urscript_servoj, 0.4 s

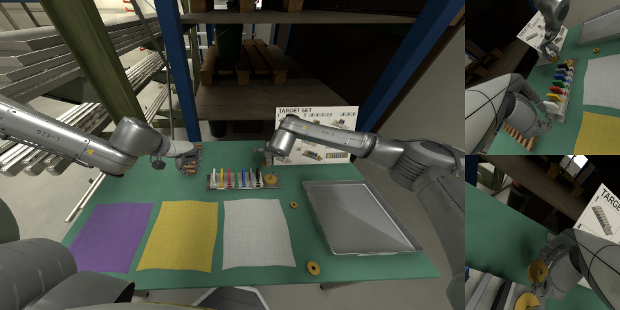R joints 72 40 -73 91 -136 70 -107, 675 -59 90, 1 1 -100, 100 1 1, 40, tips 14 21 134, 26 77 135, 6 76 135, -11 47 60. L joints 116 84 -147 144 18 -28 87, 471 227 201, 0 -1 -100, -83 56 0, 7, tips 16 -34 134, 17 -68 135, 7 -47 80, -11 -43 71. Torso joints 732. Base. Head 10 44. Camera 137 16 634, 70 13 -70, 18 -98 0
servoj([1.2517, 0.6962, -1.2656, 1.5896, -2.3651, 1.2164, -1.8709]) # right
rq_move(157) # right
set_thumb([0.014, 0.021, 0.134]) # right
set_index([0.026, 0.077, 0.135]) # right
set_middle([0.006, 0.076, 0.135]) # right
set_ring([-0.011, 0.047, 0.060]) # right
servoj([2.0315, 1.4688, -2.5600, 2.5204, 0.3140, -0.4862, 1.5104]) # left
rq_move(238) # left
set_thumb([0.016, -0.034, 0.134]) # left
set_index([0.017, -0.068, 0.135]) # left
set_middle([0.007, -0.047, 0.080]) # left
set_ring([-0.011, -0.043, 0.071]) # left
set_torso([0.732])
set_base([0.000, 0.000, 0.0000])
set_head([0.1760, 0.7684])

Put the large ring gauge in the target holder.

servoj([1.2463, 0.7541, -1.2708, 1.7206, -2.3775, 1.2973, -1.7842]) # right
rq_move(194) # right
set_thumb([0.013, 0.041, 0.130]) # right
set_index([0.024, 0.067, 0.133]) # right
set_middle([0.007, 0.068, 0.133]) # right
rq_move(239) # left
set_middle([0.007, -0.046, 0.079]) # left
set_base([0.000, 0.000, 0.0003])
set_head([0.1756, 0.7714])
